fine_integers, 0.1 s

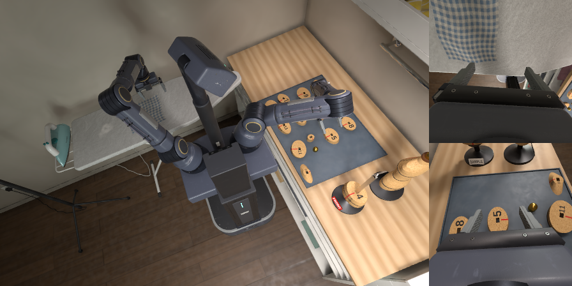R -29 -577 92, -77 -1 -64, -3 100 2, 81. L 442 221 302, 0 0 -100, 0 -100 0, 110. Base. Camera -507 -2 1260, 48 1 -87, -31 -93 -19
-2873,-57657,9243,461,-22655,-11,8078,44220,22066,30168,-31404,-1,14,11000,0,0,0

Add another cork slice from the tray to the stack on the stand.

-403,-58675,7246,488,-22694,152,8078,44240,22031,30159,-31410,-1,12,11000,1,-1,3
